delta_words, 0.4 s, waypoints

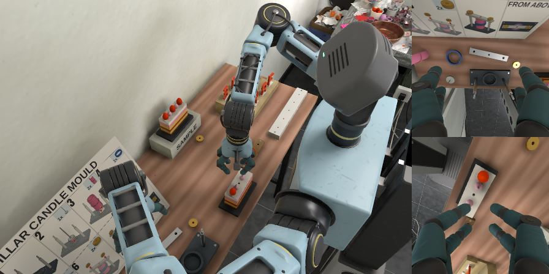R 60 838 563, -1 100 0, -100 -1 5, 28, tips 19 -22 131, 19 22 131, -19 22 131, -19 -22 131. L -180 770 338, 0 100 0, 52 0 86, 112, tips 19 66 131, 19 -66 131, -19 -66 131, -19 66 131. Base. Camera 974, -3 78 63, 100 3 0

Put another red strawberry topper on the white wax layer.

R right 63 down 70 away 152 ccw 31 close 1t500500500i500500500m500500500r500500500 L right 1 away 1 tipaway 0i500499500m500499500r500500500 B500500500
